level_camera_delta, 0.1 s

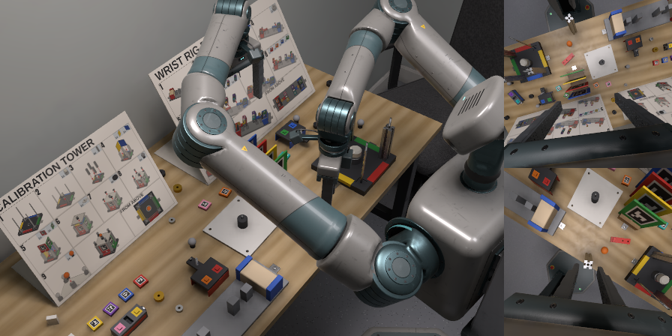R 157 1104 978, 0 100 0, 25 0 97, 44. L -61 965 1166, 0 100 0, -73 0 -68, 128. Base. Camera 1275, -2 71 70, 100 3 0

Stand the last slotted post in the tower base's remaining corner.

R501514499500500501500 L501500500 B500500500
